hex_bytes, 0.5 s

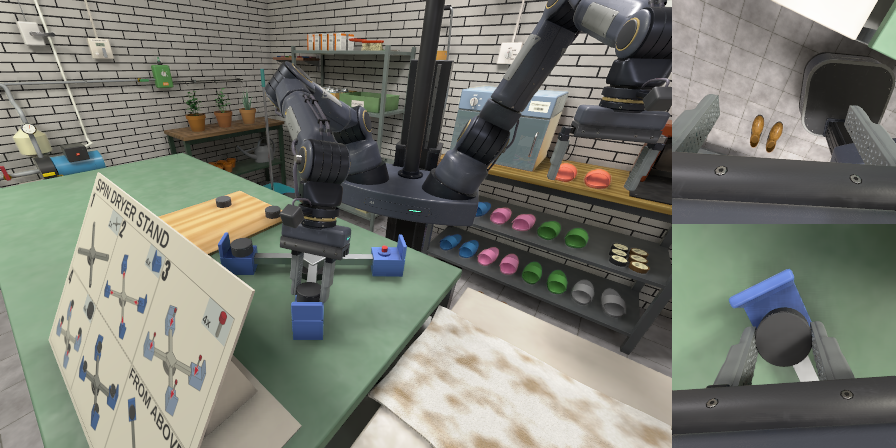R -38 360 409, -10 95 -31, -94 1 33, 44. L 474 183 527, 0 100 0, -92 0 39, 110. Base. Camera 1250, 1 48 88, 100 -2 0

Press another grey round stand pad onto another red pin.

8248088567E964D7FDAFF800800800800800800000800800800
